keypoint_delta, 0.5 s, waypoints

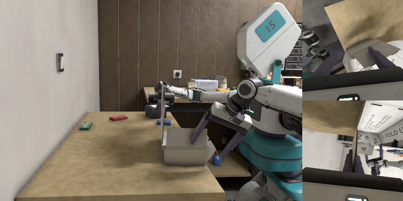R 52 249 1046, -3 33 -94, 100 0 -3, 3. L 211 309 799, -33 86 38, -93 -37 3, 110. Base. Camera 404, 0 18 98, 100 -2 0

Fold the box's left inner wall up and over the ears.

R501504499502503500493503500 L470515549488481502478502501 B500500500
